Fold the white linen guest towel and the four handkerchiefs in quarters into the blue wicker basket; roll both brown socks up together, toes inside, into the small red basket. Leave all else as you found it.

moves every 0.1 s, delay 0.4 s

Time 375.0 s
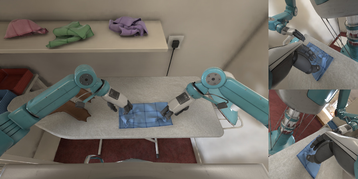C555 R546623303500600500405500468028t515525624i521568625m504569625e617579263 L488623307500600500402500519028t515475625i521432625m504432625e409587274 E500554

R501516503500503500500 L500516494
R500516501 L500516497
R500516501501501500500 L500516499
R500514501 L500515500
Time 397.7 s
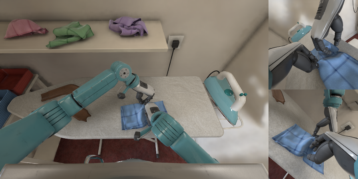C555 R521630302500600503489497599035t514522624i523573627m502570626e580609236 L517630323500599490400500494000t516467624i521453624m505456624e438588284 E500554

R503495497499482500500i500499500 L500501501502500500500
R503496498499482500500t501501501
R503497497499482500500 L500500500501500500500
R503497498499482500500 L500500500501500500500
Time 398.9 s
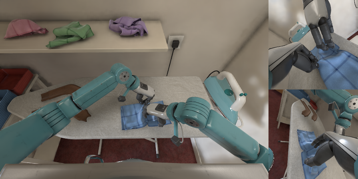C555 R525625298500600500421500561055t515512625i522582626m504582626e604597249 L518631323500600496400500494000t516467624i521453624m505456624e437589283 E500554

R502500499500482501500 L500501500
R502500499500483500500 L500501500501500500500
R502500499500485500500 L500501500
R501500499500487500500 L500501500501500500500
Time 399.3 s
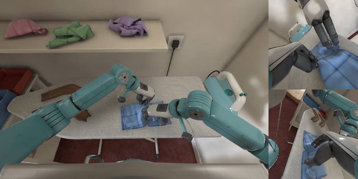C555 R526626297500600500407500537055t515512625i522582626m504582626e608592253 L518631323500600498400500494000t516467624i521453624m505456624e437590283 E500554

R501500499500490500500 L500501500
R501500499500493500500
hold
hold
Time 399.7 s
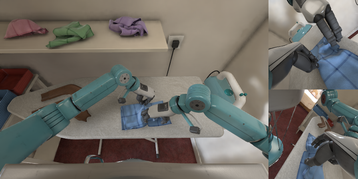C555 R527625297500600500401500513055t515512625i522582626m504582626e610589258 L518632323500600499400500494000t516467624i521453624m505456624e437590283 E500554

R498501501t500501500i500499500m500498500 L500501500
R496503502500499500500m500499500
R494505502500498500500t501508499i499495499m500497499 L500502500
R493506503500498500500t500502500i500498500m500497500 L500502499
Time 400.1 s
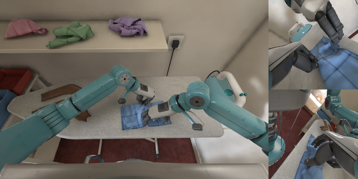C555 R527625296500600500400500504055t515512625i522582626m504582626e610588260 L518632323500600500400500494000t516467624i521453624m505456624e437590282 E500554

R492507503500498499500t500505499i500496499m500497499 L500503499
R492509503500497499500t501515498i500490499m500493499 L499503500
R493510503500497500500t500504500i500497500m500499500 L499503500
R495510503499498501500t500497501i500502501 L500503499
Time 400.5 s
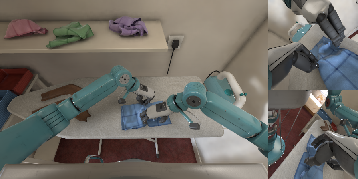C555 R525627297500600500400500503049t515516624i521579625m504580625e609589261 L518632323500600500400500494000t516467624i521453624m505456624e437590282 E500554

R497511501 L500503499
R498512501500499500500i500503500 L500503500
R498512501 L500503500
R498510501 L500502499
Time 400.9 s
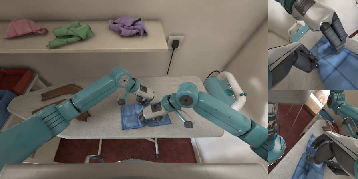C555 R522631299500600500400500499035t516524624i521573625m504575625e605590263 L518634323500600500400500494000t516467624i521453624m505456624e437591282 E500554

R500507500 L500502499
R500505500
hold
hold
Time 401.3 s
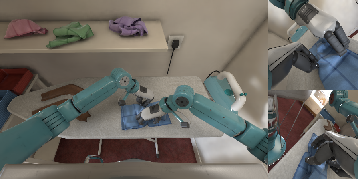C555 R521636299500600499400500497045t515517625i521577626m504577625e603592263 L517635323500600500400500494000t516467624i521453624m505456624e437591281 E500554

hold
R500501500
R500502500
R500503500
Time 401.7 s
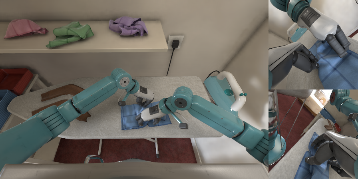C555 R521638299500600499400500497045t515517625i521577625m504577625e603592262 L517635322500600500400500494000t516467624i521453624m505456624e437591281 E500554

R500504500
R500504500
R501504500
hold
R501504500m500501500
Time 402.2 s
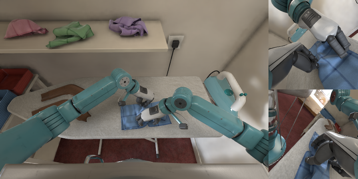C555 R521639299500600499400500497045t515517625i521577625m504577625e603593262 L517635322500600500400500494000t516467624i521453624m505456624e437591281 E500554

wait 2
Rt500502500i500499500m500500501
Rt500506500i500495500m500496501
R500504500
R500503500m500495500
Rt500506500i500495500m500495500
Ri500495500m500495500
Rt500505500i500495500m500495500
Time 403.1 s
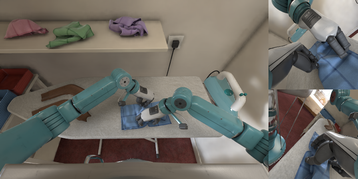C555 R520639299499600500400499497042t515518625i521575625m504575625e603593262 L517635323500600500400500494000t516467624i521453624m505456624e437591281 E500554

Rt500506500i500494500m500495500
Rt500507500i500494500m500495500
Rt500507500i500493500m500495500
R502504500500500499500t500507499i500492499m500494499
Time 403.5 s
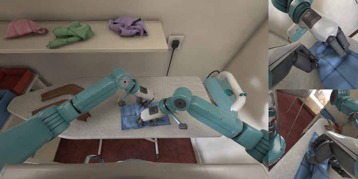C555 R520639299500600500400500497035t515522625i521572626m504571625e602593262 L517635323500600500400500494000t516467624i521453624m505456624e437591281 E500554

Rt500507499i500496499m500494500
R502504499t500507499m500495500
Rm500495500
Rt500504500m500494500
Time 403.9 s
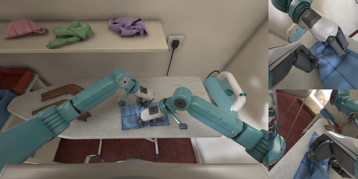C555 R520639299499600500400499497024t515528625i522568626m504565626e602593262 L518635323500600500400500494000t516467624i521453624m505456624e437591281 E500554

Rt500504500
Rt500504500m500494500
Rt500505500m500500499
R502504500t500505499i500501500
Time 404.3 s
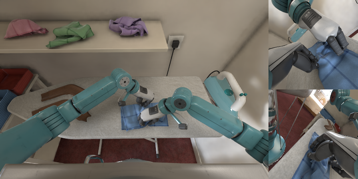C555 R520639299499600500400499497014t515534624i522566625m504559626e602593262 L518635323500600500400500494000t516467624i521453624m505456624e437591281 E500554

Rt500506499
Rt500506499
Rt500505500
Rt500505500i500501500
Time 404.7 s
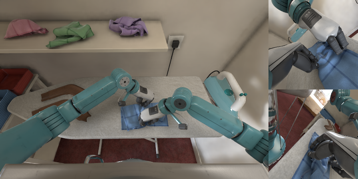C555 R520639299500600500400500497009t515537625i521565625m504556625e602593262 L518635323500600500400500494000t516467624i521453624m505456624e437591281 E500554

Rt500504499i500499500
Rt501515494i499491498m500495499
R500503500t503526487i499483495m501492496
Rt503529484i499481493m501490495
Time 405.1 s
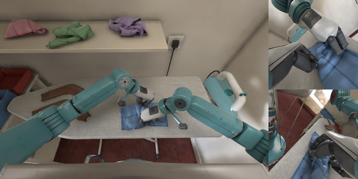C555 R520639299500600500400500497006t515540625i522566625m504557625e602593262 L517635323500600500400500494000t516467624i521453624m505456624e437591281 E500554

Rt503524487
R500503499
hold
hold
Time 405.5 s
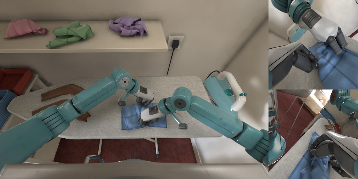C555 R520639299500600500400500497000t517548622i521561624m504556625e602593262 L518635322500600500400500494000t516467624i521453624m505456624e437591281 E500554

R499504500
hold
R499503499
hold
R498503499
hold
R498503500
hold
R498502499
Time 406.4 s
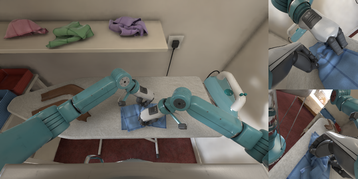C555 R520639299500600500400500498000t517549622i521560624m505556624e602593262 L517635323500600500400500494000t516467624i521453624m505456624e437591281 E500554

hold
R498503500
R498502500500500500500
hold
R498503499
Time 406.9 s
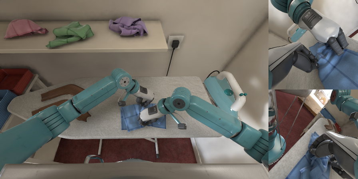C555 R520639299500600500400500498000t517549622i521560624m505556624e602593262 L517635323500600500400500494000t516467624i521453624m505456624e437591281 E500554

hold
hold
R499502500
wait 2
R499500499 L500498500
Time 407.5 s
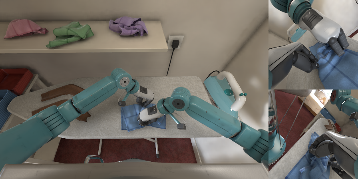C555 R519639299501600500400501498000t517549622i521560624m505556624e601593262 L517635323500600500400500494000t516467624i521453624m505456624e437591281 E500554

R499497499 L500495501
R499492500m500491496 L500492501
R499488500 L500489500
R500484500 L500486500
R500482500t502519489 L500484500
R499482500 L500483500
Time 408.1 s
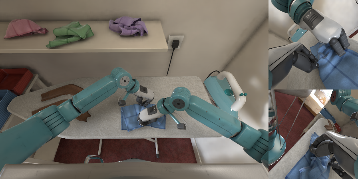C555 R519638299501600500400501498000t517552621i521558623m505555624e601593262 L518634323500600500400500494000t516467624i521453624m505456624e437591281 E500554

R499482500 L500483501
R500482500 L500483500
R501482500 L500483500
R500482499 L500483500
